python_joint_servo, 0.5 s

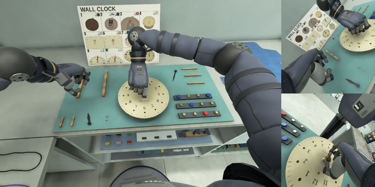R joints 83 19 -88 77 118 -104 -113, 459 -63 70, 0 0 -100, -100 9 0, 10, tips 17 29 107, 19 63 108, 7 45 63, -10 43 56, -22 42 51. L joints 77 62 -71 131 66 -71 42, 455 167 139, 0 0 -100, -88 48 0, 11, tips 17 -29 107, 18 -65 108, 7 -44 74, -10 -41 66, -21 -39 60. Torso joints 675. Camera 123 -10 517, 59 -8 -80, -13 -99 0
right.servo_j([1.449, 0.328, -1.540, 1.350, 2.054, -1.813, -1.966])
right.gripper.move(0.010)
right.move_thumb(0.017, 0.029, 0.107)
right.move_index(0.019, 0.063, 0.108)
right.move_middle(0.007, 0.045, 0.063)
right.move_ring(-0.010, 0.043, 0.056)
right.move_little(-0.022, 0.042, 0.051)
left.servo_j([1.338, 1.079, -1.232, 2.289, 1.160, -1.245, 0.725])
left.gripper.move(0.011)
left.move_thumb(0.017, -0.029, 0.107)
left.move_index(0.018, -0.065, 0.108)
left.move_middle(0.007, -0.044, 0.074)
left.move_ring(-0.010, -0.041, 0.066)
left.move_little(-0.021, -0.039, 0.060)
torso.move(0.675)

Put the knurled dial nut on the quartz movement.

right.servo_j([1.407, 0.365, -1.535, 1.360, 2.043, -1.724, -1.871])
right.gripper.move(0.000)
right.move_thumb(0.018, 0.037, 0.103)
right.move_index(0.020, 0.054, 0.104)
right.move_little(-0.021, 0.042, 0.051)
left.servo_j([1.337, 1.078, -1.233, 2.289, 1.158, -1.245, 0.727])
left.move_thumb(0.018, -0.029, 0.107)
left.move_ring(-0.010, -0.040, 0.066)
